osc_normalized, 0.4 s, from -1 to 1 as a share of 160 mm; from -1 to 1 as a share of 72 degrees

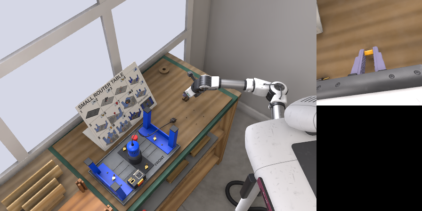R 794 288 69, 44 33 -84, 61 -79 1, 19. Base. Camera -319 560 1392, 62 -6 -78, -14 -99 -4

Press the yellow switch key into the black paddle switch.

[-0.442, 0.076, 0.358, 0.000, 0.000, 0.000, 0.99, 0.000, 0.000, 0.000]
